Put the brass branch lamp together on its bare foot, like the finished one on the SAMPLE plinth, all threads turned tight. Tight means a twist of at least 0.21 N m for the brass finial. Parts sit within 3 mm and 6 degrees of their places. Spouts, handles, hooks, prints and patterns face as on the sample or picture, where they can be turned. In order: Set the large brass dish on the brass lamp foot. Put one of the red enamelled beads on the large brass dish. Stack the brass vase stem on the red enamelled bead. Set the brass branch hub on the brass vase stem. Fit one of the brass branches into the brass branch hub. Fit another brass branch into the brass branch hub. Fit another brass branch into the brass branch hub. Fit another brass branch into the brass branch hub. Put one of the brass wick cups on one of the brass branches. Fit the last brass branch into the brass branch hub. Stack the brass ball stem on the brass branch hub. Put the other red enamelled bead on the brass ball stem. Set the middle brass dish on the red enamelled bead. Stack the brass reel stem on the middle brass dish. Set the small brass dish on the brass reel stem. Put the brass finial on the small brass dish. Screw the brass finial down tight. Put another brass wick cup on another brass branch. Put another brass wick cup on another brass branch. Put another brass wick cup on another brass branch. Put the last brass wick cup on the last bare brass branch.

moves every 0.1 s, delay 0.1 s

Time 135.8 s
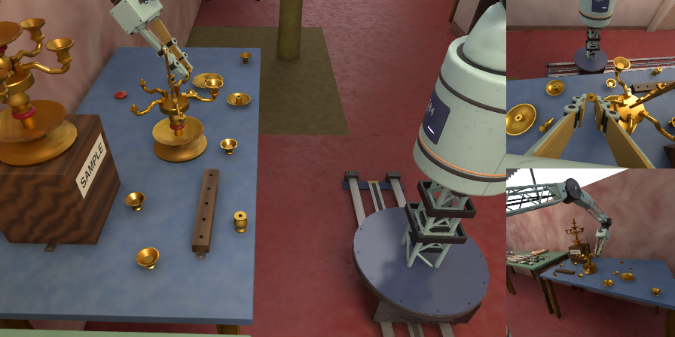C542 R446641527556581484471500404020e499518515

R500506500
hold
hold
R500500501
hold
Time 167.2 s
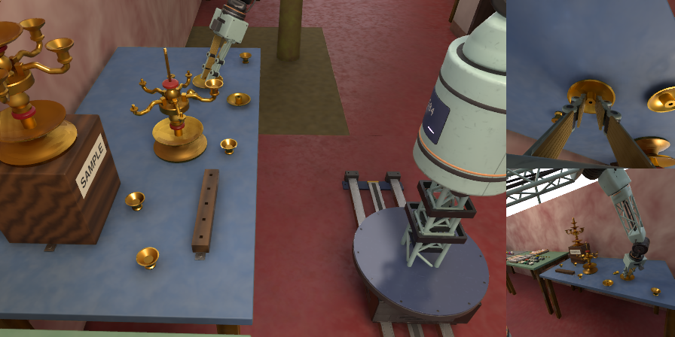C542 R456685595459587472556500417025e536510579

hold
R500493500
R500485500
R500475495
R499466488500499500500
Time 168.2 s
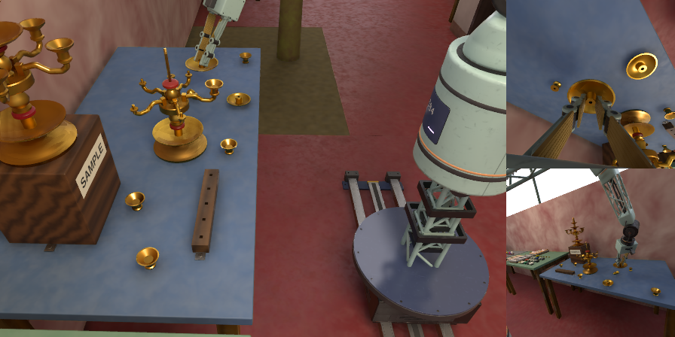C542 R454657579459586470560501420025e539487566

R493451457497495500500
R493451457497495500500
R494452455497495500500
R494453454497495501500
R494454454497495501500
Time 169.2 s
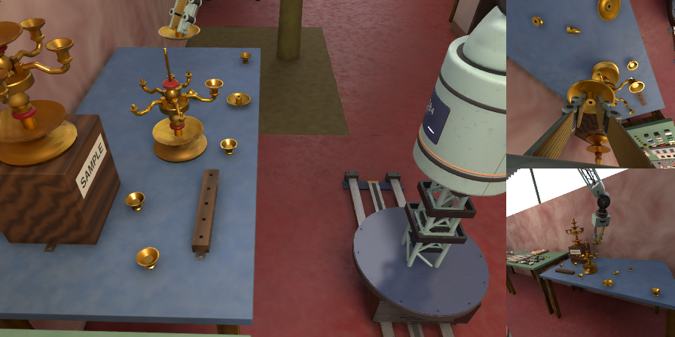C542 R447607529464585461572498430025e548449529

R493467446499494500500
R493477449501495500500
R494488455502495499500
R495500467502496499500
R496509480501497500500
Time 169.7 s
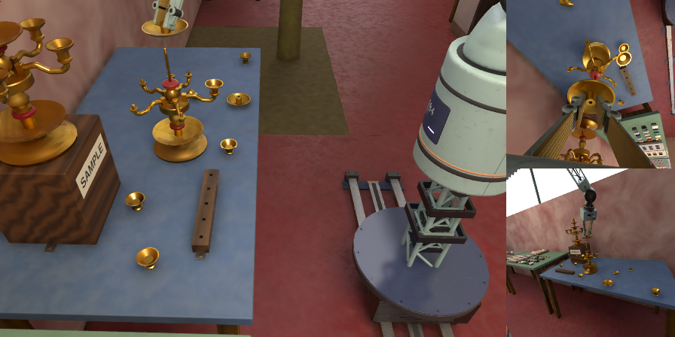C542 R443594502468586461578500437025e551439510

R499510491
R500506498499500500500
R500502500
R500501500
hold
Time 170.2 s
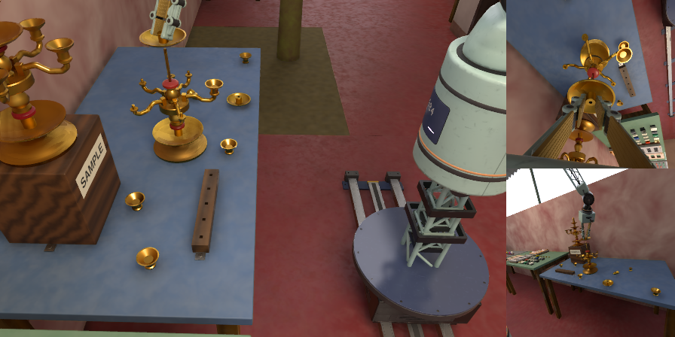C542 R443599498470587460579500439025e548441507

hold
hold
R500502501
R500506501
R500508500
R500507500
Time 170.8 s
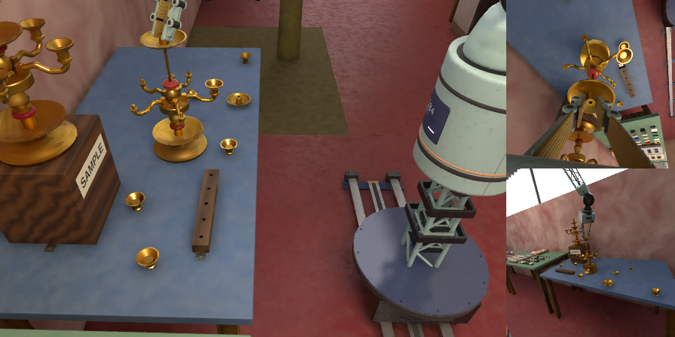C542 R443600499470587461579500439025e547442507

R500505501
R500504500
R501502500
hold
hold
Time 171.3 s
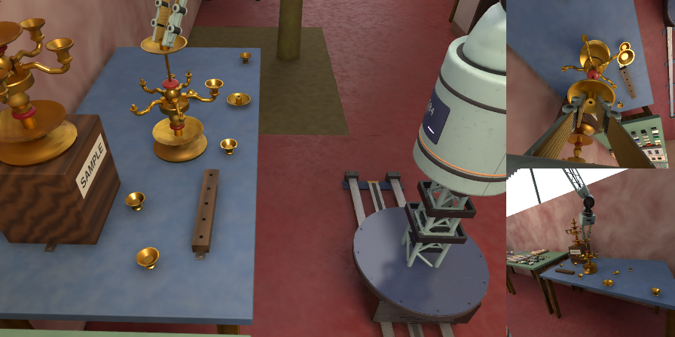C542 R443603499470587460579500439025e545444508

hold
hold
hold
R500504500
R500512500
R500524500
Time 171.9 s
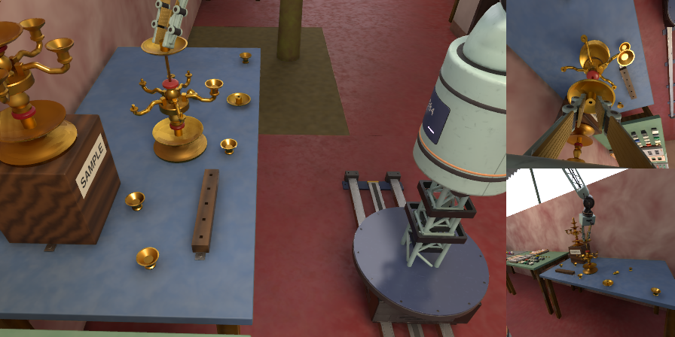C542 R443605499470587461579500439025e545444508

R500532501
R500534501
R501531501
R501523501
R501515500
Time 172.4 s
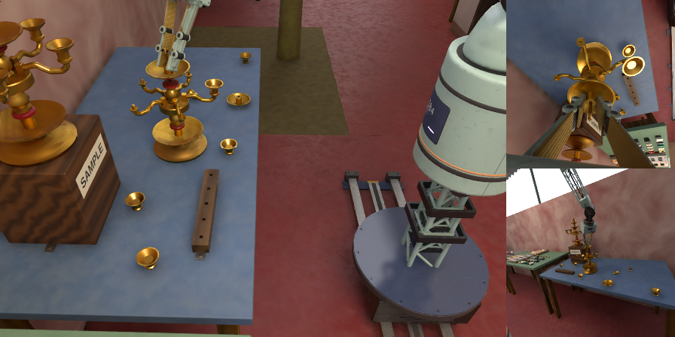C542 R442622499469586460579500439025e536453511

R501509500
R500505500
R500502501
hold
hold
R500500500500500500516
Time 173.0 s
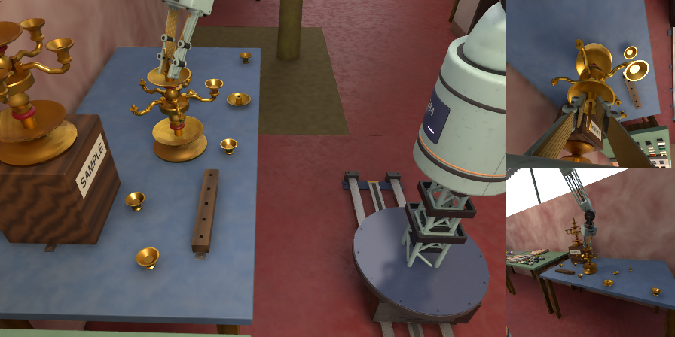C542 R443626499470587460579500439025e533456512

hold
hold
hold
R500500500
hold
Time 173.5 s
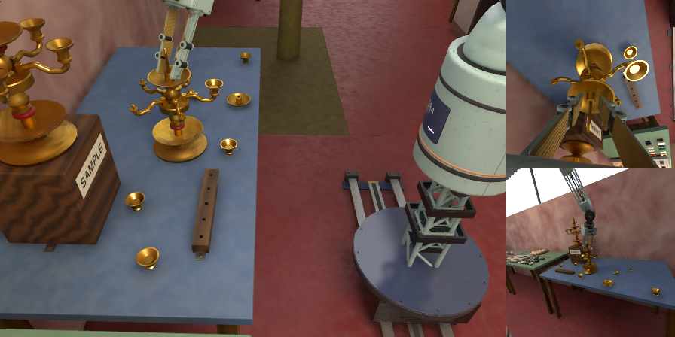C542 R443626499470587460579500439041e533456512

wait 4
R500501500
hold
hold
hold
R500494500
R500487500
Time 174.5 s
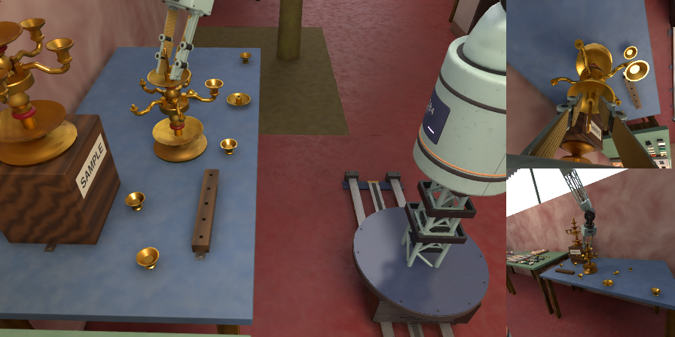C542 R443627499470587460579500439041e533457512

R501480500
R502478502
R508483511
R513489523500501499500
R512498539499503498500
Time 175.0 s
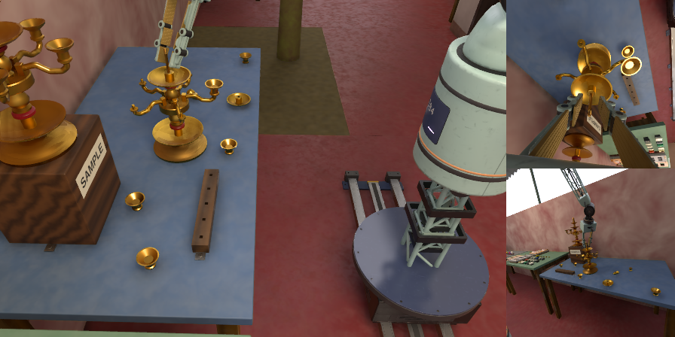C542 R444617500469587461579500439041e539450511

R507505551499504498500
R499512559499506499500
R493518561500508499505
R487524560501509500500
R485528558501509500507
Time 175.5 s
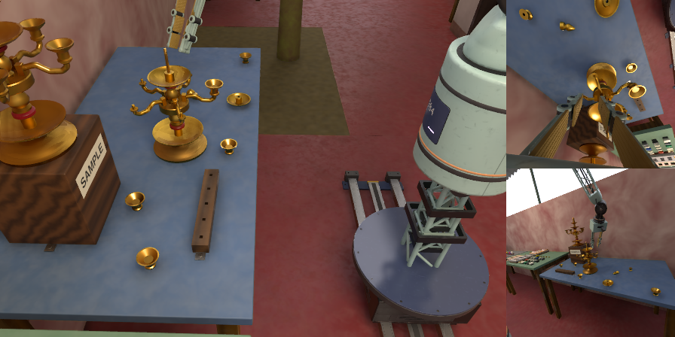C542 R445622532467587463571497430046e539459532

R483531556502509500500
R481533555502510501503
R479533553502511502500
R479534552503510502500
R478535551503510502500
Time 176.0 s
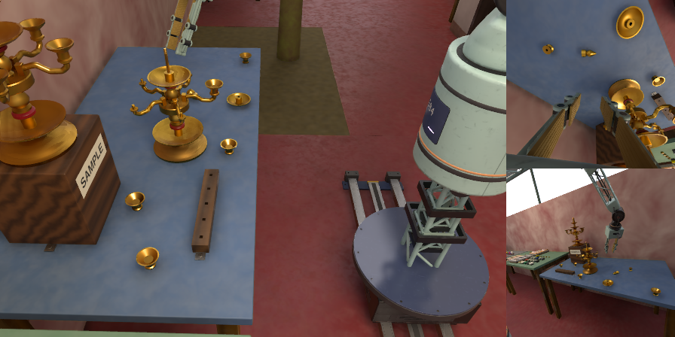C542 R437638560463587468560496420053e534474546

R478537551502511502500
R478538550502511503500
R478539548503510503500
R480538543503509503500
R482535535502508503500
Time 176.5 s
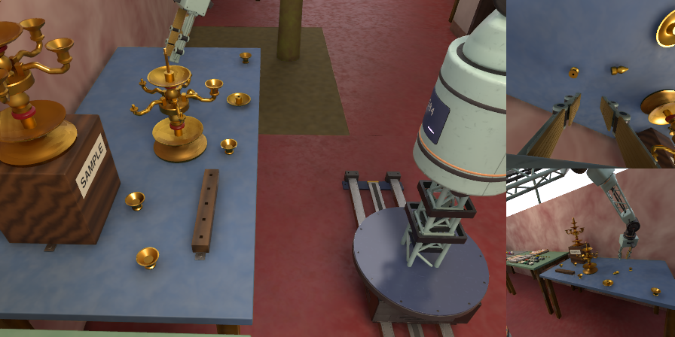C542 R426658588458587475546497411053e528499561

R487530525502507503500
R491524514
R495515505
R497509501
R499504500
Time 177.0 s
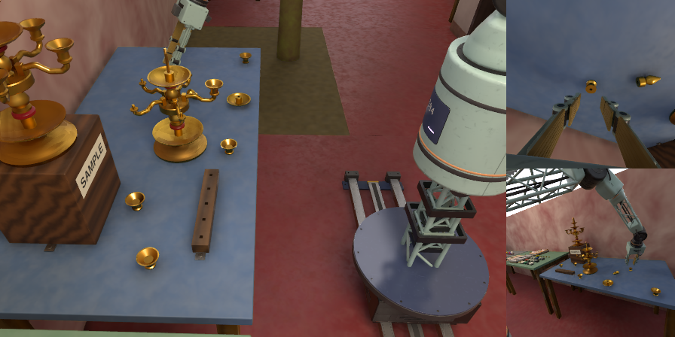C542 R420673600455587479539498408053e525515568

hold
R500501499501501500500
hold
hold
hold
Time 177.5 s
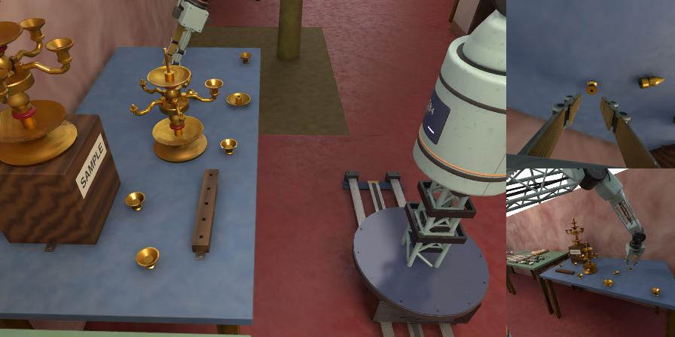C542 R420674600454587481538500407053e525515567

R499507500
R499516500
R500523500
R500522500
R500516501
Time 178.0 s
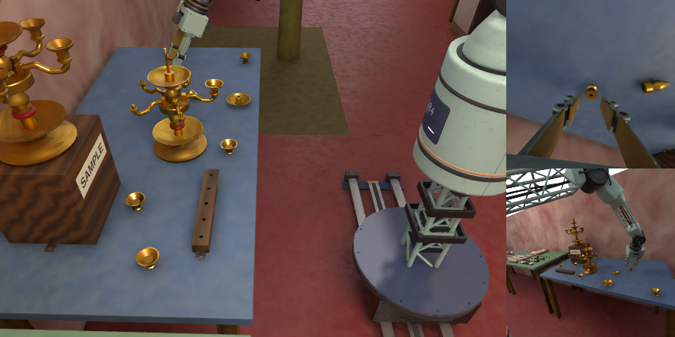C542 R420680600454587481538500407053e524520568

R500511500
R500504500
hold
hold
hold
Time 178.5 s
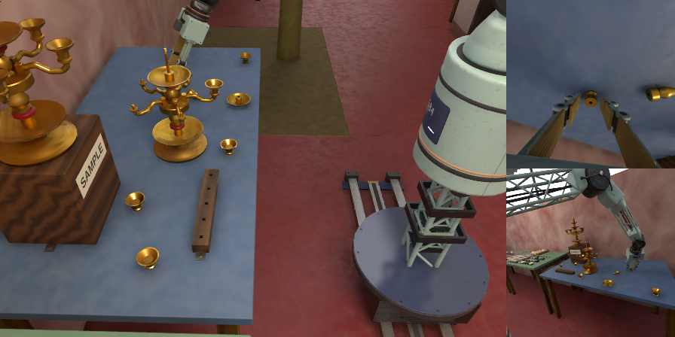C542 R420685600454587481538500407053e523525569

R500500500500500500460
R500500500500500500460
R500500500500500500460
R500500500500500500460
R500500500500500500466
hold
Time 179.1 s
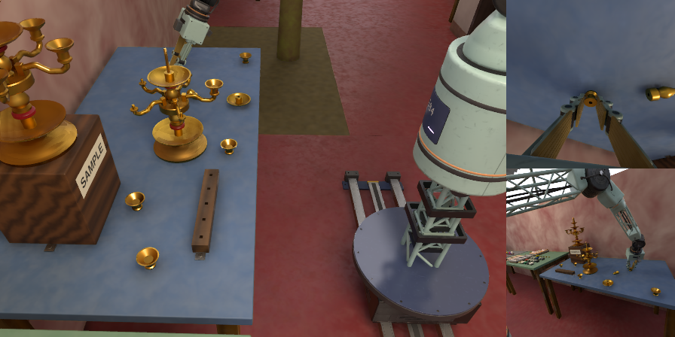C542 R420685600454587481538500407030e523525569

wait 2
R500494501
R500486499
R502476494500499500500
R503470486500498499500
R506464474499496499500
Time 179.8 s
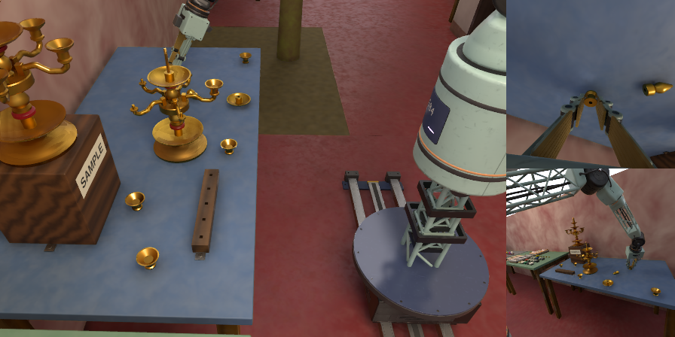C542 R420680599453586481538501408030e524519568

R508459463499494498500
R510456456499493498500
R510455453499492498500
R510456452499491498500
R510457451498491497500
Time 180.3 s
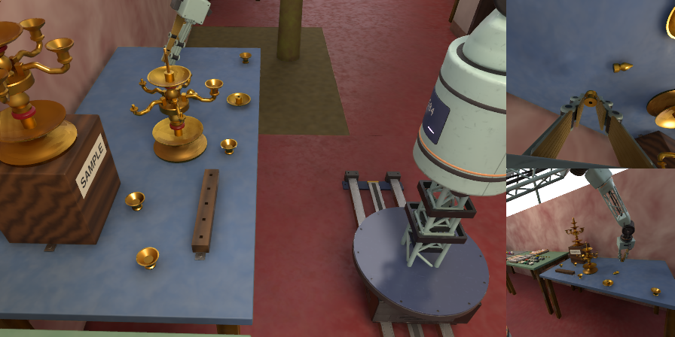C542 R425658579455587478546502411030e527494556

R510458451498491498500
R510458450498491498500
R511458450498492499500
R510459450499492499500
R511458450499491499500
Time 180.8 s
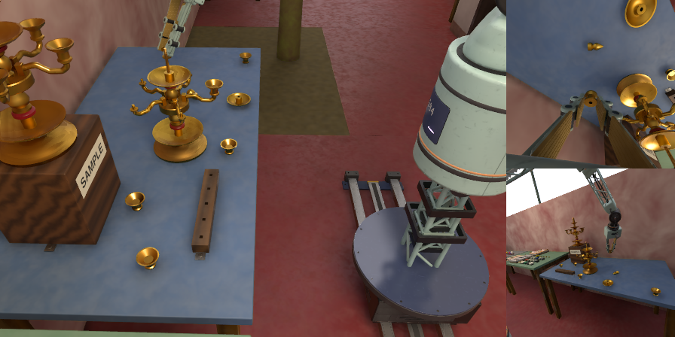C542 R430634552460587472558501419030e532471539

R511459449498491499500
R511460449498491499500
R511460449498491499500
R511461449498491500500
R511463449498492500500
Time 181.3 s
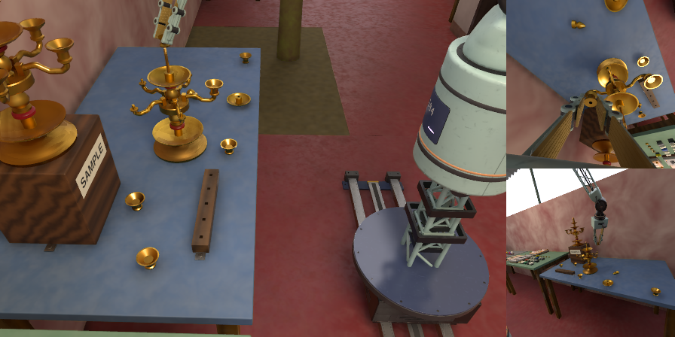C542 R437612525464587467569501428030e541452521

R510469453498492499500
R508477459498493499500
R506488469498494499500
R505498478498496500500
R502504489
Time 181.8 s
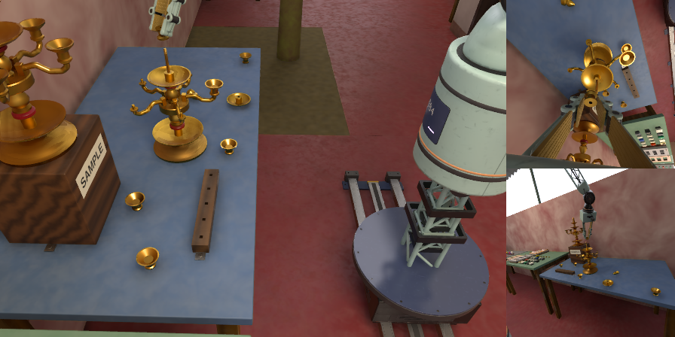C542 R442597501468587463578501437030e548440508

R501506496499499500500
hold
hold
R500499500
hold
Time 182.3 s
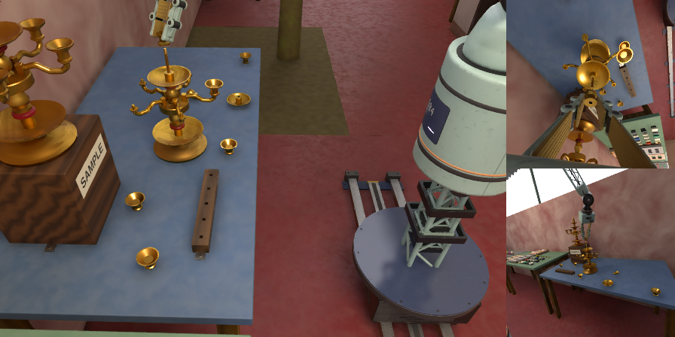C542 R443599498469587461579500438030e547441507

hold
hold
R500504500
R500508500
R500509500
R500507500
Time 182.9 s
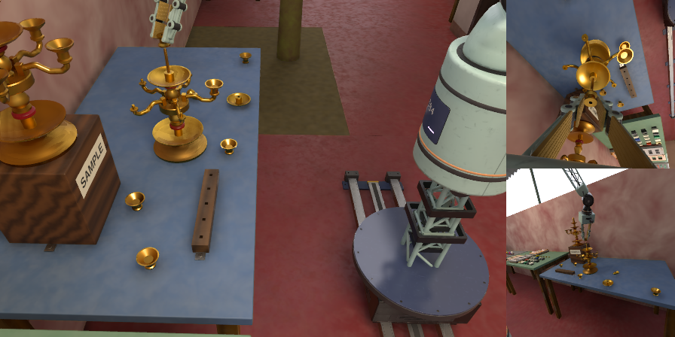C542 R442601498469587461579500438030e546442507

R500505500
R500505500
hold
hold
hold
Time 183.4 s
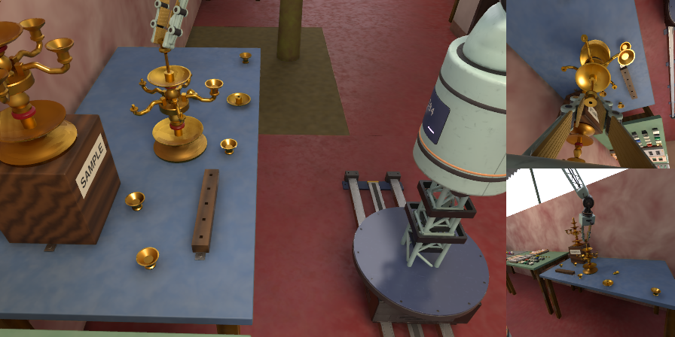C542 R442604498469587461579500438030e545444508

R500506500
R500514500
R500524500
R500529500
R500526500
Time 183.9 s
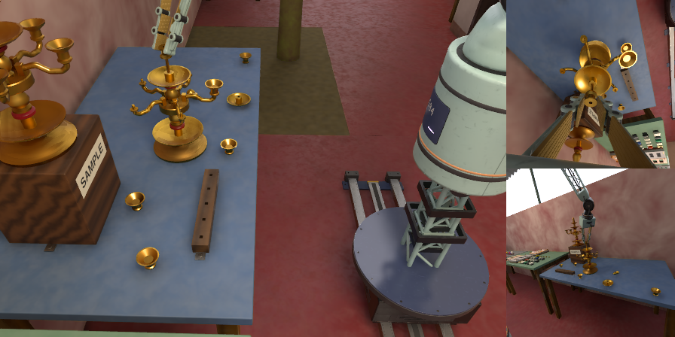C542 R442610498469587461579500439030e542447509

R500519500
R501511500
R500508500
hold
hold
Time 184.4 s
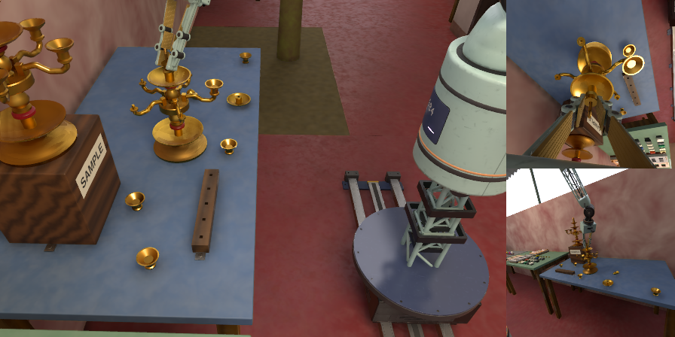C542 R442620498469587461579500438028e536452510

R500500500
hold
R500500500500500500519
hold
hold
hold
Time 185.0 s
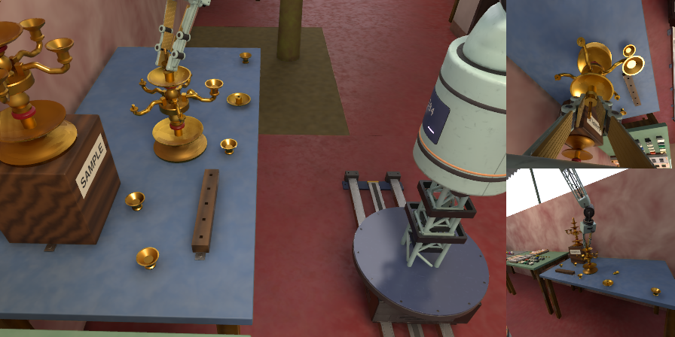C542 R442620498469587461579500438029e536452510

hold
hold
hold
hold
R502494503
R504488506
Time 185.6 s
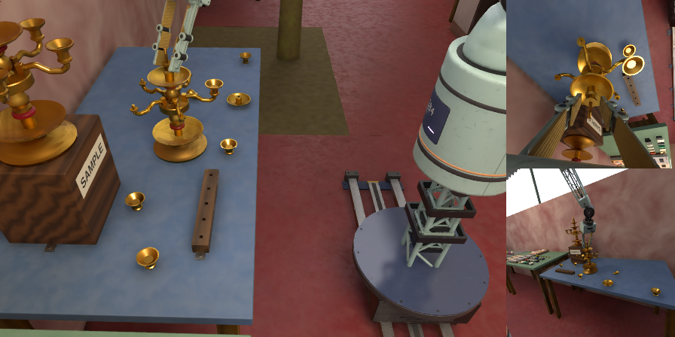C542 R442620498469587461579500438048e536452510

R507483508
R509483511
R514490519500499500500
R520500528500497500500
R526513537499497499500
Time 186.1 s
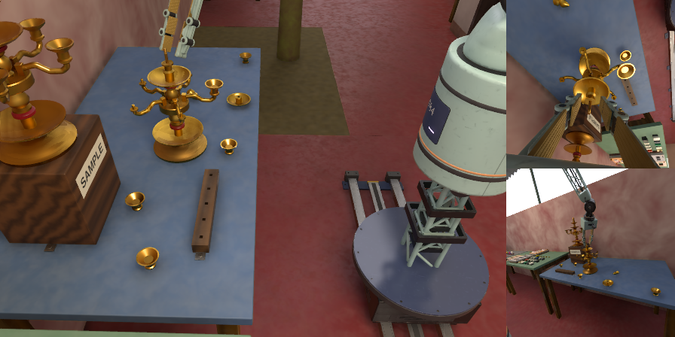C542 R448613506469587461579501439048e543447513

R531523543499496499520
R532530546500496500500
R531536546500496499540
R530540543501496498535
R528543542501496499537
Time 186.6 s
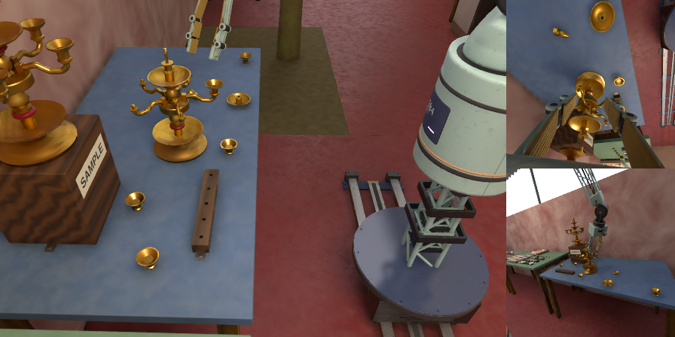C542 R465628530472586458584500445079e544454532

R527545539501496499500
R526547539501496499500
R525549537502496499500
R524549535502496499500
R521547531502496499500
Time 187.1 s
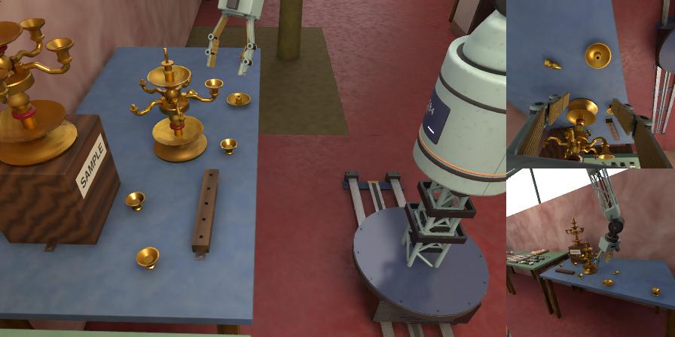C542 R480654552476586455588500452109e542473556

R517543526502497500500
R512535517
R507527510502499499500
R503517504
R501509502
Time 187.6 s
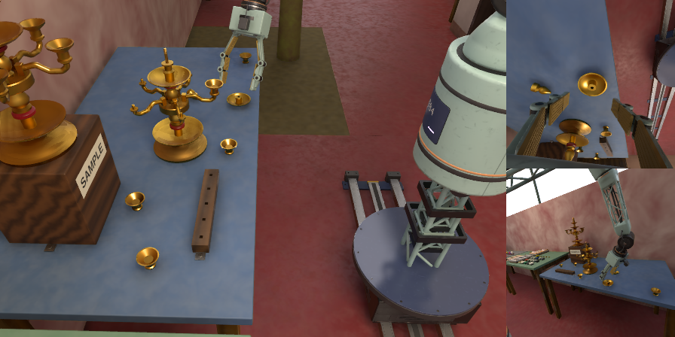C542 R487673562478586454590500457109e540491571

R500503500501501500500
R500501500
hold
R500500500
hold
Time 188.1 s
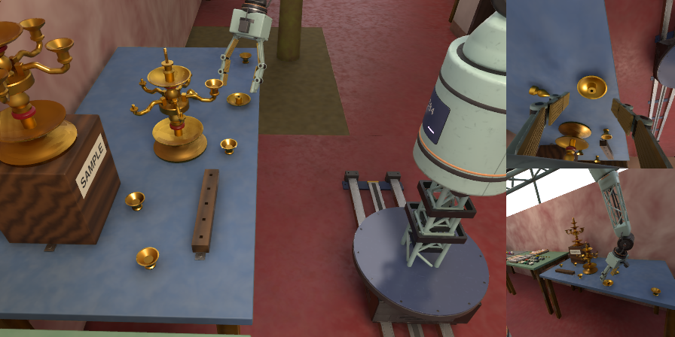C542 R487675562478586455590500456109e540493571

hold
R500507500
R500516500
R500522500
R500521500
R500517500
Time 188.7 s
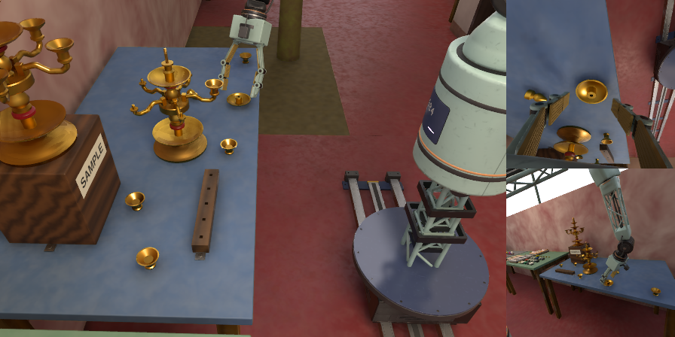C542 R487681562478586455590500456109e538498573

R500510500
R500504500
hold
hold
hold
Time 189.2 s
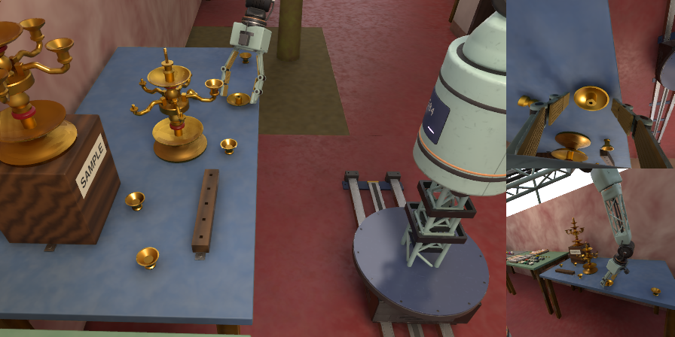C542 R487686562478586455590500456109e536502574

R500500500500500500460
R500500500500500500460
R500500500500500500460
R500500500500500500460
R500500500500500500460
R500500500500500500490
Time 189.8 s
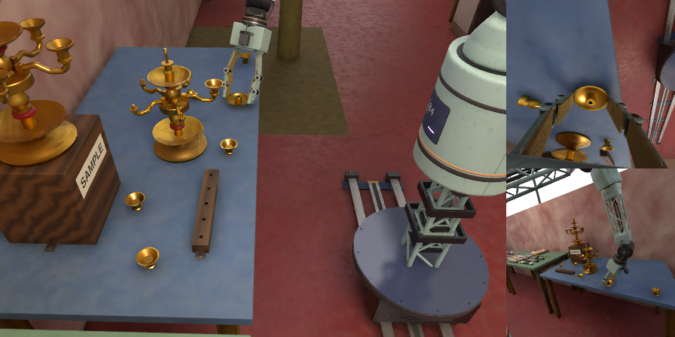C542 R487686562478586455590500456086e536502574

R500500500500500500490
R500500500500500500490
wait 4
R500494500
R500487499
R498475496
R494465492
R490454485500501499500
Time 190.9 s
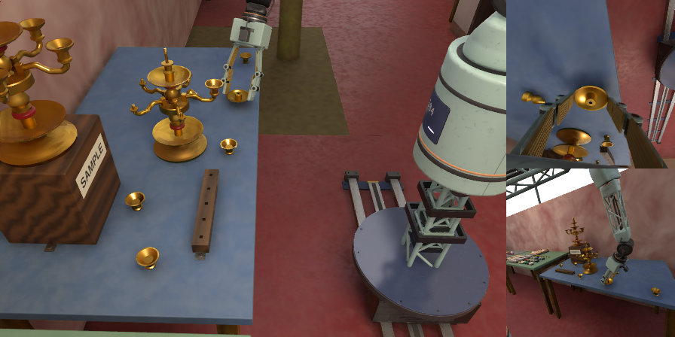C542 R487681561477586455590500456086e538497572

R486448478499502499500
R483444473498502500500
R481444471498502500500
R481445470498502500500
R480446469497502501500
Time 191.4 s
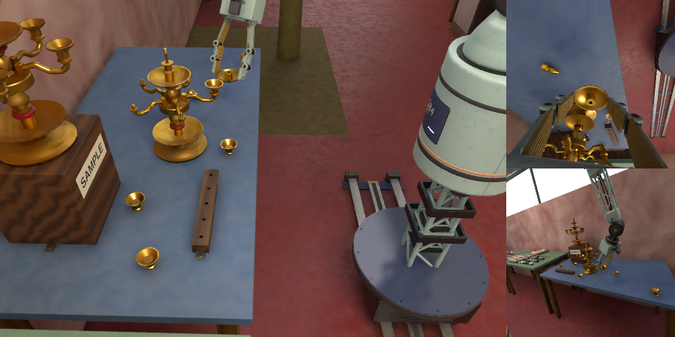C542 R479652550476587457588500452086e541473555

R479447469497502501500
R478448469497503501500
R476449466497503501500
R475451465498503502500
R474454464498502502500
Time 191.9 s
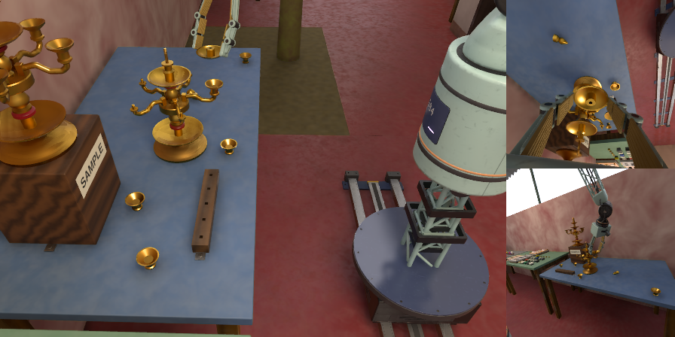C542 R467623532473586456585500447086e547453535

R473455462498503502500
R470458461498503501500
R470463460499503501500
R472474462500503500500
R475484466500504500500
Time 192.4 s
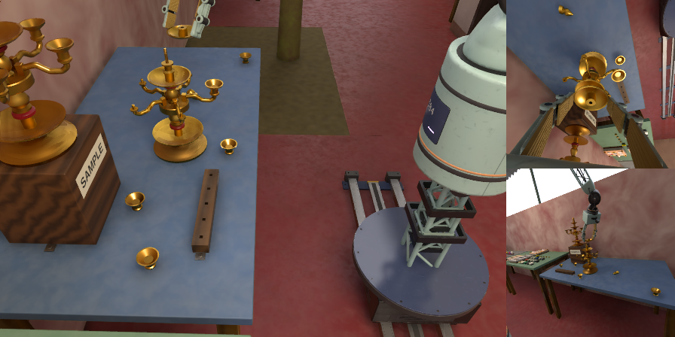C542 R451600510470586458582500442086e551441516

R481498475500503500500
R488507485500502500500
R494510494500501501500
R499507499
R501503500
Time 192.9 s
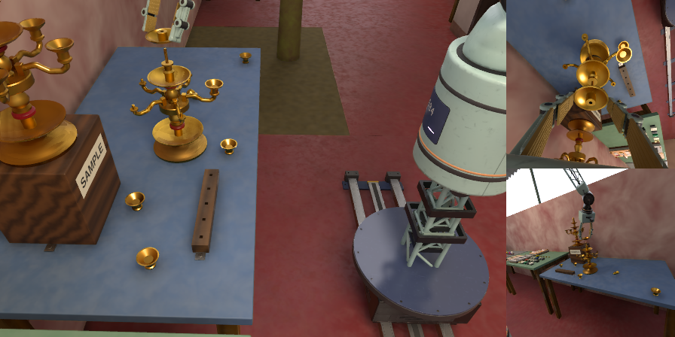C542 R442599498470587461579500439086e547441507

hold
hold
hold
R500504501
R500508501
